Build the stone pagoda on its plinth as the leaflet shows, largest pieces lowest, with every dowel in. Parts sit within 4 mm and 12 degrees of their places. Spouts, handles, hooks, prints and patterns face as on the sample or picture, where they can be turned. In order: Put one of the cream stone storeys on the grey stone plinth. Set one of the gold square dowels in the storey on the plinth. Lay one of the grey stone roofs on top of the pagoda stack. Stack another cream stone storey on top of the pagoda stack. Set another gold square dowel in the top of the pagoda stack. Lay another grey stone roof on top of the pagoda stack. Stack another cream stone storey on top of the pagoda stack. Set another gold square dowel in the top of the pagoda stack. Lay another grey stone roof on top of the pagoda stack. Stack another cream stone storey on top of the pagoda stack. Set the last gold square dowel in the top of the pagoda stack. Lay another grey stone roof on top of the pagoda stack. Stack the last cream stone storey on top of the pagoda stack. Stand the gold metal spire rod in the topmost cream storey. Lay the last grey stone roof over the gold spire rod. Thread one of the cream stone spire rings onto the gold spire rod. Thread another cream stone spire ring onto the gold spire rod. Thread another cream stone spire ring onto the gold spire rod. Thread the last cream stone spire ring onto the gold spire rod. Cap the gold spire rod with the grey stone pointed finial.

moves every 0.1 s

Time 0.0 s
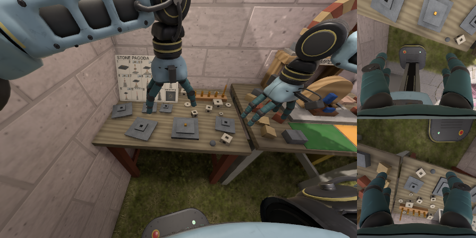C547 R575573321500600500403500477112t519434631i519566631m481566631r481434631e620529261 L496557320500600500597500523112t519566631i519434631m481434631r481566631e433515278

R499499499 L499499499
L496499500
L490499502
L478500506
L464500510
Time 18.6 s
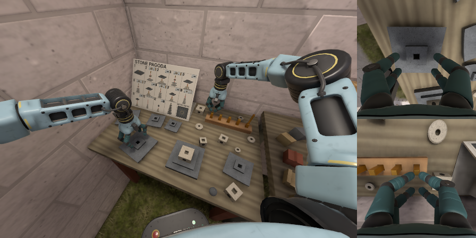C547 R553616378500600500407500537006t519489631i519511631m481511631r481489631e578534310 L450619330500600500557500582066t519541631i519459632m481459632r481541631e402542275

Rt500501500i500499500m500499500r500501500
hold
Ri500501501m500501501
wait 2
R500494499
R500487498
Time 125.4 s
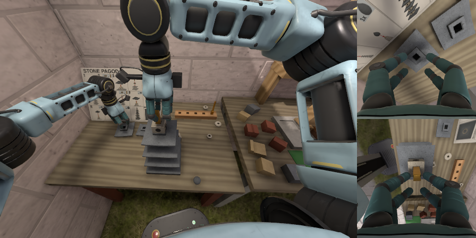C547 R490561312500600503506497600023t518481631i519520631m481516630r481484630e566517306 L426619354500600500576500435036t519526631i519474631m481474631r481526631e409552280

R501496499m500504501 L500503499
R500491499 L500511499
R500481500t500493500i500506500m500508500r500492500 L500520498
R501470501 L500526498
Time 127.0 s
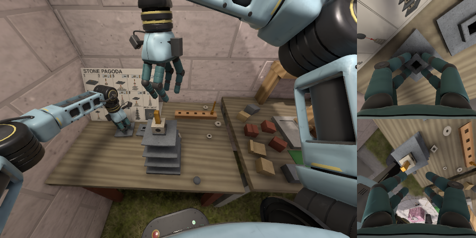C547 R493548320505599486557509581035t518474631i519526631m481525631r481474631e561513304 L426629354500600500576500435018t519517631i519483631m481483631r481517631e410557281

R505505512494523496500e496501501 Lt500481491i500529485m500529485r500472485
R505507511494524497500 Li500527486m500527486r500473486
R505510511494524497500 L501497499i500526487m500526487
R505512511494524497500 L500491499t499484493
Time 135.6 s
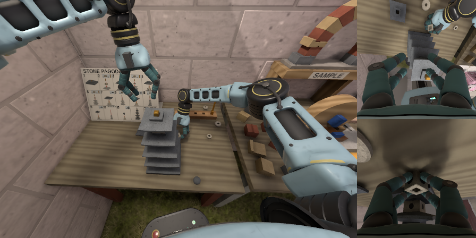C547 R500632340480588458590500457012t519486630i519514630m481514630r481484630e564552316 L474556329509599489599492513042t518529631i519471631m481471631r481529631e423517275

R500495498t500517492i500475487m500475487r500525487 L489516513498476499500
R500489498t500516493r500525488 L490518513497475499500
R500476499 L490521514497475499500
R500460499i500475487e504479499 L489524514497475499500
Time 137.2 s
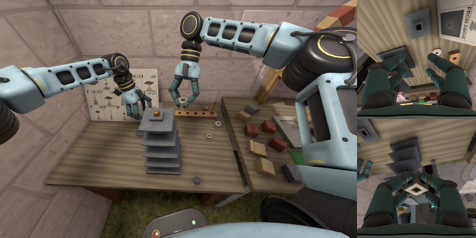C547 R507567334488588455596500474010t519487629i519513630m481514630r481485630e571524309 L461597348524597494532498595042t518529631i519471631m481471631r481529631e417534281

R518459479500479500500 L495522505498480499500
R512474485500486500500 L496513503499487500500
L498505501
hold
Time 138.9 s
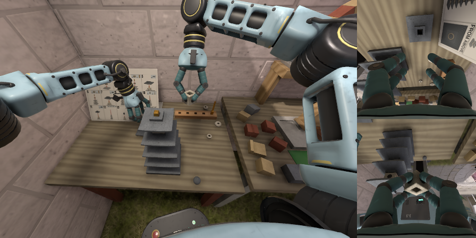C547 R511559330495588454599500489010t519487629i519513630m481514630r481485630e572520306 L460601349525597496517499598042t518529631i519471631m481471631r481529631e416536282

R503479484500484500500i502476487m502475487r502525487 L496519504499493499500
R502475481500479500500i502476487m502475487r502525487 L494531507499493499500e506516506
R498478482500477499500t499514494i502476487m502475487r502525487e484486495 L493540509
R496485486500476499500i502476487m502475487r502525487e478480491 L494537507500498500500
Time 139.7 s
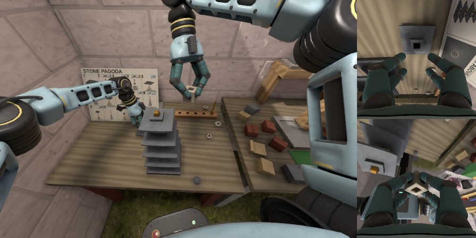C547 R510550322517588456593500536010t519487629i519513630m481514630r481485630e562509300 L458618353526597497510500599042t518529631i519471631m481471631r481529631e419544284

R493495493500475500500i502476487m502475487r502525487e471481482
R492495494500474500500i502476487m502475487r502525487e472484484
R492496493500474500500i502476487m502475487r502525487e474487485
R491496493500474500500i502476487m502475487r502525487e477490487
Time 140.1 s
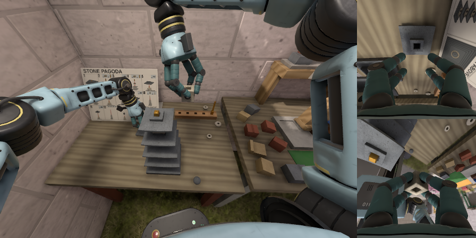C547 R508548321529588463579500561010t519487629i519513630m481514630r481485630e553503295 L458618353526597497510500599042t518529631i519471631m481471631r481529631e419544284

R491496493500475500500i502476487m502475487r502525487e479493488
R490497493501475500500i502476487m502475487r502525487e481495490
R489497493500475500500i502476487m502475487r502525486e484497492
R488497493500474500500i502476487m502475487r502525486e486498494
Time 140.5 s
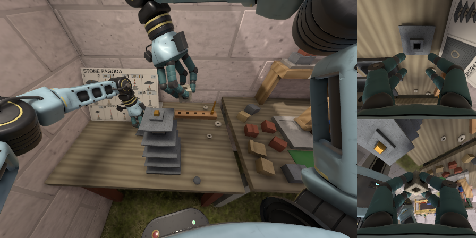C547 R505547319538588473559500581010t519487629i519513630m481514630r481485630e547500291 L458618353526597497510500599042t518529631i519471631m481471631r481529631e419544285

R488497494500474500500i502476487m502475487r502525486e487499496
R488498494500475500500i502476487m502475487r502525487e489500496
R488499494500475500500i502476487m502475487r502525487e490500496
R489499493500475500500i502476487m502475487r502525487
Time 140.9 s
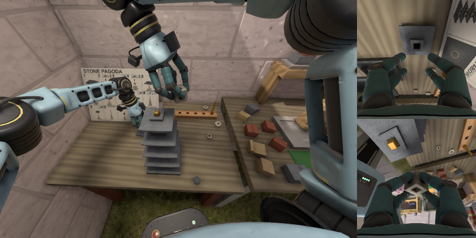C547 R501547318545588485533500594010t519487629i519513630m481514630r481485629e544500289 L458618353526597497510500599042t518529631i519471631m481471631r481529631e419544285

R489499494500475500500i502476487m502475487r502525487
R490499494500475500500i502476487m502475487r502525487
R490499494500474501500i502476487m502475487r502525487
R491499494500474501500i502476487m502475487r502525487
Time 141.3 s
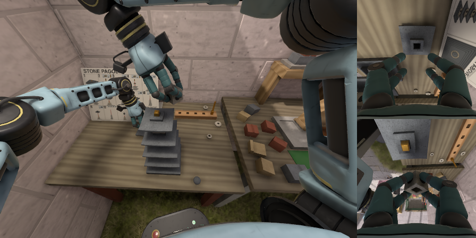C547 R497547317547588498505500600010t519487629i519513630m481514630r481485629e542499288 L458618353526597497510500599042t518529631i519471631m481471631r481529631e419544285

R491499495500474500500i503476487m503475487r502525487e499497495
R492499495500475500500i503476487m503475487r503525487
R493500495500475500500t498514495i503476487m503475487r503525487
R493500495500475500500i503476487m503475487r503525487
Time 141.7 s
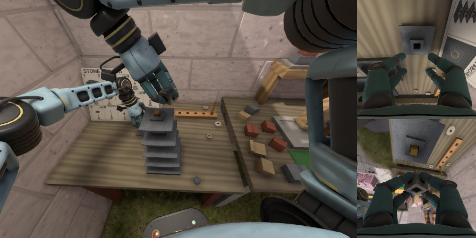C547 R494547316546588510480500598010t519487629i519513630m481514630r481485629e542498287 L458618353526597497510500599042t518529631i519471631m481471631r481529631e419544285

R494499496500475500500i503476487m503475487r503525487
R495499496500475500500i503476487m503475487r503525487
R495499496500475500500t499514494i503476487m503475487r503525487e508497498
R495500496500475500500i503476488m503475487r503525487e508497498
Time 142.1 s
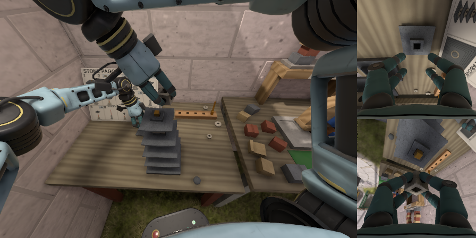C547 R492547315541588524450500587010t519487630i519513630m481514630r481485629e545498286 L458618353526597497510500599042t518529631i519471631m481471631r481529631e419544285

R493501495500477500500i503476488m503475487r503525487
R487504493500484501500i503476488m503475487r503525487
R481507491i503476487m503475487r503525487
R482512493i503476487m503475487r503525487
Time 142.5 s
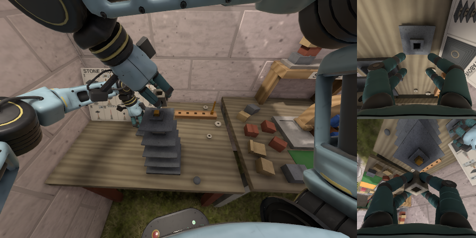C547 R488548313535588532433500574010t519487630i519513630m481514630r481485629e545497286 L458618353526597497510500599042t518529631i519471631m481471631r481529631e419544285

R488514495i503476487m503475487r503525487
R495511497500500500500i503476487m503475487r503525487
R500506498i503476487m503475487r503525487
Ri503476487m503475487r503525487
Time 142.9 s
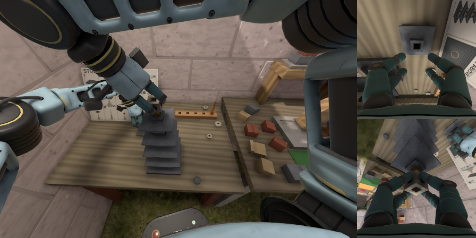C547 R485551312535588532433500574010t519487630i519513630m481514630r481485629e542498286 L458618353526597497510500599042t518529631i519471631m481471631r481529631e419544285

Ri503476487m503475487r503525487
Ri503476487m503475487r503525487
Ri503476487m503475487r503525487
Ri503476487m503475487r503525487
Ri503476487m503475487r503525487
Ri503476487m503475487r503525487 L501499499
Ri503476487m503475487r503525487
Ri503476487m503475487r503525487
Ri503476487m503475487r503525487
Ri503476487m503475487r503525487
Ri503476487m503475487r503525487
Ri503476487m503475487r503525487
R501500500499500501500i503476487m503475487r503525487
R502500500496499504500i503476487m503475487r503525487
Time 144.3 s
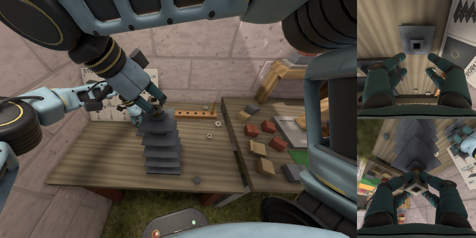C547 R485552312534588531433500574010t519487630i519513630m481514630r481485629e542498287 L458618353526597497510500599042t518529631i519471631m481471631r481529631e419544285

R502500500493499507500i503476487m503475487r503525487
R502500500491499509500i503476487m503475487r503525487
R502500500493500508500i503476487m503475487r503525487
R502499500495500505500i503476487m503475487r503525487
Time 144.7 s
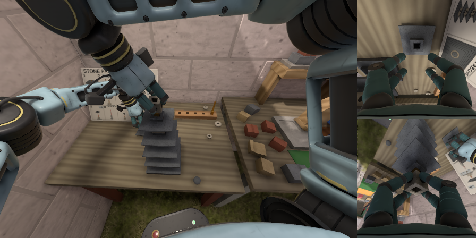C547 R485552313527593524432500574010t519487630i519513630m481514630r481485629e546500290 L458618353526597497510500599042t518529631i519471631m481471631r481529631e419544285

R501499499i503476487m503475487r503525487e503500500
Ri503476487m503475487r503525487
Ri503476487m503475487r503525487
Ri503476487m503475487r503525487
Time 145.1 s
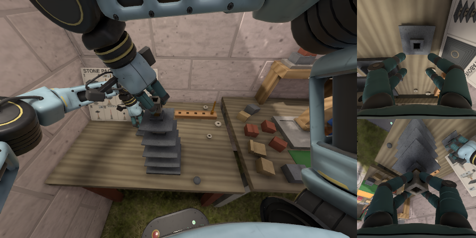C547 R485552313525594522432501574010t519487630i519513630m481514630r481485629e547499289 L458618353526597497510500599042t518529631i519471631m481471631r481529631e419544285

R501500499i503476487m503475487r503525486
R500502499i503476487m503475487r503525486
R500504499i503476487m503475487r503525486
R500507499i503476487m503475487r503525487
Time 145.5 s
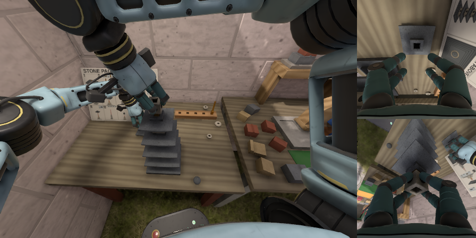C547 R485552313525594522432501574010t519487630i519513630m481514630r481485629e547499289 L458618353526597497510500599042t518529631i519471631m481471631r481529631e419544285

R501509499i503476487m503475487r503525487
R501511498i503476487m503475487r503525486
R501511498i503476487m503475487r503525486
R501508498i504476487m503475487r503525486
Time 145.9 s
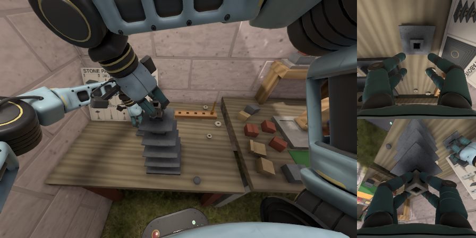C547 R485556312525594522432501574010t519487630i519513630m481514630r481485629e547500290 L458618353526597497510500599042t518529631i519471631m481471631r481529631e419544285

Ri504476487m504475487r503525486
Ri504476487m504475487r503525486
Ri504476487m504475487r503525487
Ri504476487m504475487r504525487
R500500500i504476487m504475487r504525487
Ri504476487m504475487r504525487
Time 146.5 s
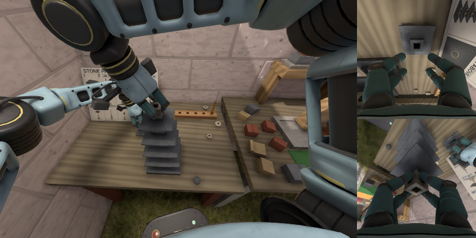C547 R485557312525594522432501574010t519487630i519513630m481514630r481485629e547500291 L458618353526597497510500599042t518529631i519471631m481471631r481529631e419544285

Ri504476487m504475487r504525487
Rt499507497i502487495m502487495r502513495
Rt500499500i500499500m500501500r500500499
Rt500498500i500502500m500502500r500498500
R501501499t500496500i500504500m500504500r500496500
Rt500492500i500509500m500507500r500493500
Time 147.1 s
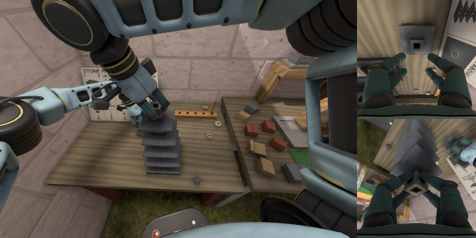C547 R485557312525594522432501574016t519483630i519516630m481518630r481481630e547500291 L458618353526597497510500599042t518529631i519471631m481471631r481529631e419544285

Rt500490501i500511501m500509501r500491501
Rt500493500m500507500r500493501
Rt500497500i500504500m500503500r500498501
R501496499i500501500m500501500
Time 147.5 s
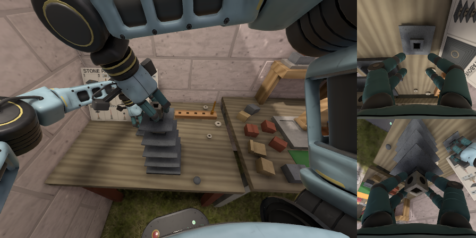C547 R485557312525594522432501574033t519475630i519525631m481524630r481475631e547500291 L458618353526597497510500599042t518529631i519471631m481471631r481529631e419544285

R501490499t500501501
R501481499
R501471499
R503464502e500493492
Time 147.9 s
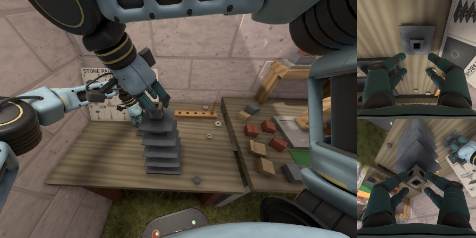C547 R485551312525594522432501574032t519476631i519525631m481525631r481476631e548500290 L458618353526597497510500599042t518529631i519471631m481471631r481529631e419544285

R507460507
R514465514501499500500t500504499i500495500m500496500r500504500
R522477521
R528493528500495500500i500496500
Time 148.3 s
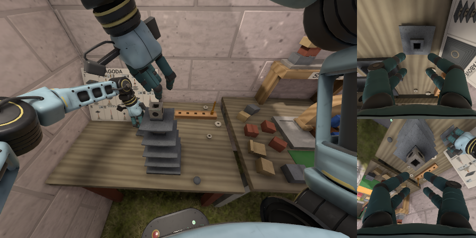C547 R490541317524594523432500573026t519479631i519521631m481522631r481478631e550498289 L458618353526597497510500599042t518529631i519471631m481471631r481529631e419544285

R532506532499489500500t500504499i500495499m500495499r500505499
R535518536499484501500t500500501i500499500m500499500r500501500e538512515
R539526539499483501500t500503500i500494499m500495499r500506499e542515516
R542532542499484501500t500499501i500501501m500501501r500499501e543519516
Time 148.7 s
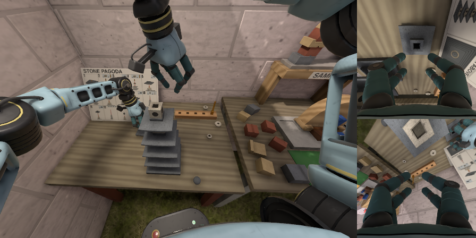C547 R499545328520595525422500563021t519481631i519518631m481519630r481481630e561501293 L458618353526597497510500599042t518529631i519471631m481471631r481529631e419544285

R543535543499485500500m500501501e541523516
R543537544499486500500e539525515
R543538545499486500500i500502500e537526513
R543538545499486500500e535527511
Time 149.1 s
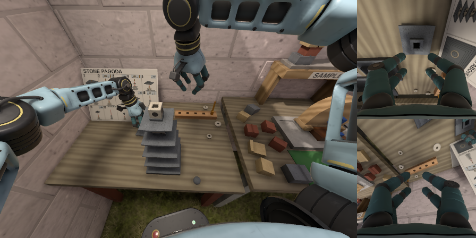C547 R515559344515595526412501547023t519480631i519519631m481520631r481480631e575509298 L458618353526597497510500599042t518529631i519471631m481471631r481529631e419544285

R543538544499486500500e532528509
R543537545499487501500e529528507
R543537544500487501500e526528506
R543537545500487501500e522527506
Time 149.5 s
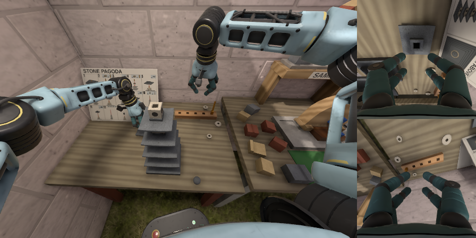C547 R528571359510596526406500533023t519480631i519520631m481520631r481480631e585518300 L458618353526597497510500599042t518529631i519471631m481471631r481529631e419544284

R543537545500486500500e518527506
R543536544499485500500e515526506
R541536543499482500500e512526506
R538533539499483501500e508524507
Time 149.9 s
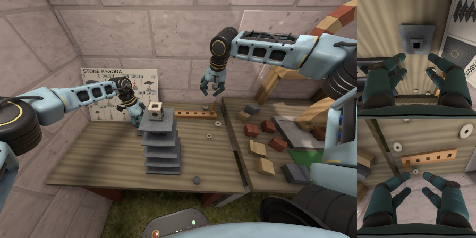C547 R542583373504597526401500516023t519480631i519520631m481520631r481480631e590526302 L458618353526597497510500599042t518529631i519471631m481471631r481529631e418544284

R533530535500486501500e503521507
R529529531501491500500
R526531528501495500500
R521530523
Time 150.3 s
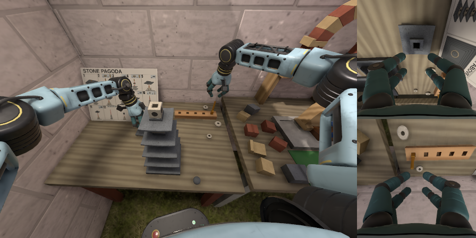C547 R552593384501597525400500505023t519480631i519520631m481520631r481480631e591533304 L458617353526597497510500599042t518529631i519471631m481471631r481529631e418544284

R513526515
R506518507
hold
hold
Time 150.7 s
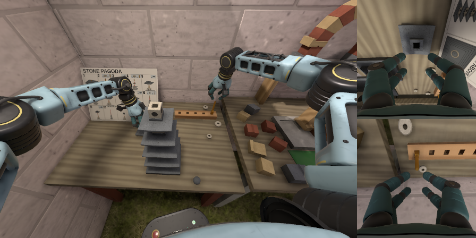C547 R554600386501597526400500505023t519480631i519520631m481520631r481480631e591536305 L458617353526597497510500599042t518529631i519471631m481471631r481529631e418544284

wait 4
R498498498
hold
hold
R498499499
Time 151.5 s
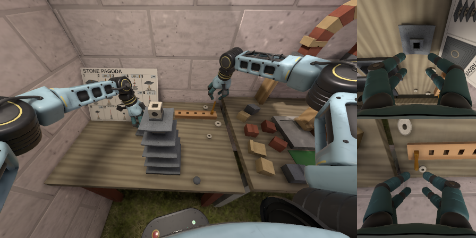C547 R554599386501597526400500505023t519480631i519520631m481520631r481480631e591536305 L458617353526597497510500599042t518529631i519471631m481471631r481529631e418544284

hold
hold
hold
R500507499500503500500
R501515499500506500500
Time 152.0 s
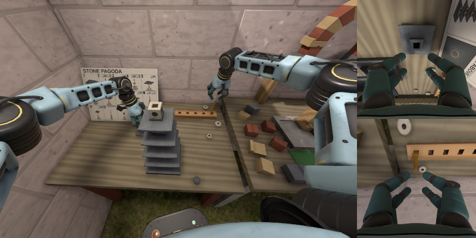C547 R554600387501597526400500506023t519480631i519520631m481520631r481480631e590537306 L458617353526597497510500599042t518529631i519471631m481471631r481529631e418544284

R501526499
R500532499e495509505
R500536498
R499537498
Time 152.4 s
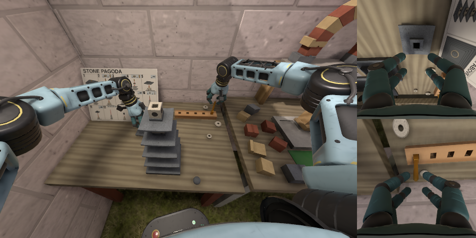C547 R554610387502597525401500510023t519480631i519520631m481520631r481480631e589540307 L458618353526597497510500599042t518529631i519471631m481471631r481529631e418544284

R500537498
R499536499t500506500i500495500m500495500r500506500
R500528499
R500518499t500506500i500495500m500495500
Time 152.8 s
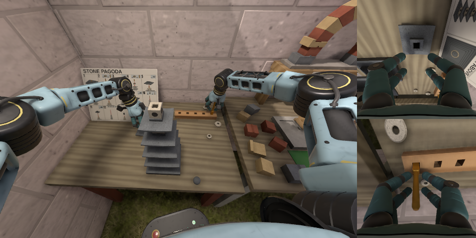C547 R554620387502597525401500511019t519483631i519518631m481518631r481482631e588544308 L458618353526597497510500599042t518529631i519471631m481471631r481529631e418544284

Rt500505500i500495500m500495500r500506500
Ri500495500m500495500
R499500498t500504498i500496498m500496498r500505498
Rt500510495i500486493m500487494r500513493
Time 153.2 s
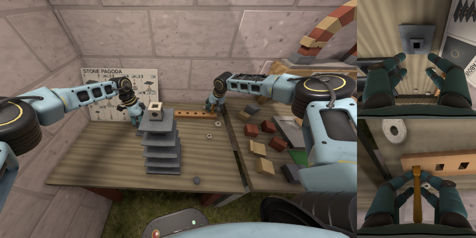C547 R554624387502597526401500510011t519487632i519514632m481512631r481489631e588545309 L458618353526597497510500599042t518529631i519471631m481471631r481529631e418544284

Rt500515492i500478489m500481490r500520489
Rt500513494i500480490m500485492r500515492
Rt500513494i500479490m500487493r500513493
Rt500514494i500478489m500486492r500514492
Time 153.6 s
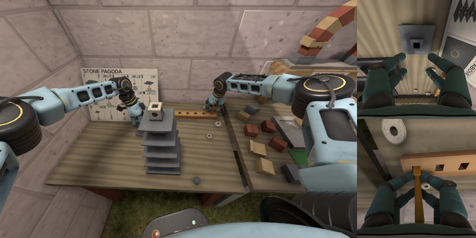C547 R554624386502597526401500510008t519489630i519513630m481506628r481495628e588546309 L458618353526597497510500599042t518529631i519471631m481471631r481529631e418544284

Ri500477489
hold
R499495499
R499490499
R499480499
R499469498
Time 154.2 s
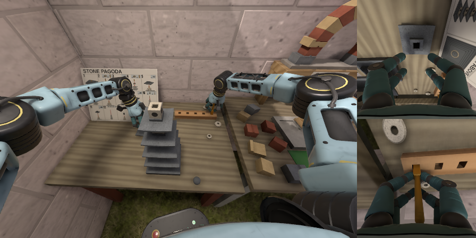C547 R554622386502597526401500510008t519489630i519513630m481506628r481495628e589545308 L458618353526597497510500599042t518529631i519471631m481471631r481529631e418544284

R496457495
R492446490
R486440485
R480438479e502474492
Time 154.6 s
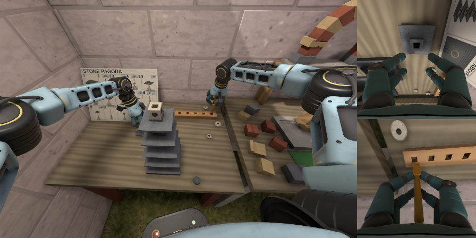C547 R552607384502597526401500510008t519489630i519513630m481506628r481495628e591539306 L458618353526597497510500599042t518529631i519471631m481471631r481529631e418544284

R475439474
R471441469499499500500
R469444466
R466447464
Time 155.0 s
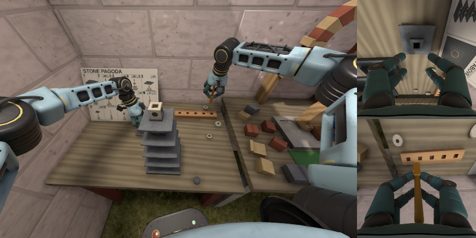C547 R543588376502597526400499510008t519489630i519513630m481506628r481495628e592531303 L458618353526597497510500599042t518529631i519471631m481471631r481529631e418544284

R465449463499499501500e492476494
R464450463
R464450462
R464450462499499500500
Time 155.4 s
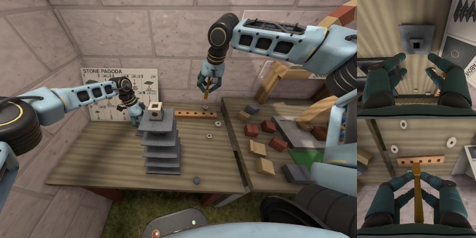C547 R532571365501597526400499509008t519489630i519513630m481506628r481495628e590523300 L458618353526597497510500599042t518529631i519471631m481471631r481529631e419544284

R464450462
R464450462498499500500e479475495
R463450461e476474494
R462451461499499501500e474474494
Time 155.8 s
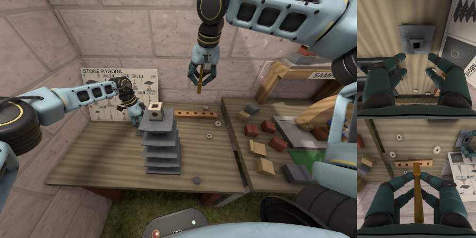C547 R521556353501597525400499508008t519489630i519513630m481506628r481495628e584516299 L458618353526597497510500599042t518529631i519471631m481471631r481529631e419544284

R461453459499499501500e473476493
R460456458499498501500e471477493
R458461456e469479492
R456467454e467480492
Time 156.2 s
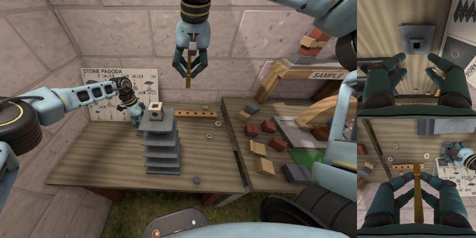C547 R508541340500597524400498506008t519489630i519513630m481506628r481495628e576508296 L458618353526597497510500599042t518529631i519471631m481471631r481529631e419544285

R454476452499499501500e466482492
R453485451e466484492
R456494453499498501500e469488493
R461504459e473492495
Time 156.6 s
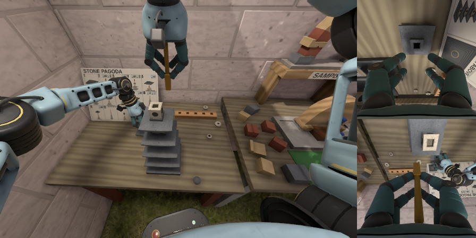C547 R493535325499597524400498506008t519489630i519513630m481506628r481495628e565502293 L458618353526597497510500599042t518529631i519471631m481471631r481529631e419544285

R471511469499499501500e481496498
R483515481e490500501
R493513491e497502502
hold
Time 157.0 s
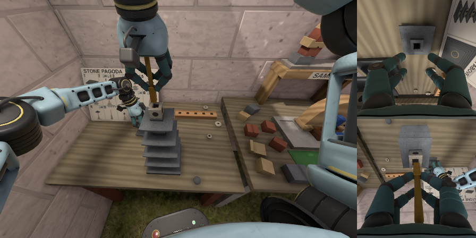C547 R486539317499597523400497505008t519489630i519513630m481506628r481495628e561501293 L458618353526597497510500599042t518529631i519471631m481471631r481529631e419544285

hold
R501501499t500513494i500478489m500487493r500513493
hold
hold
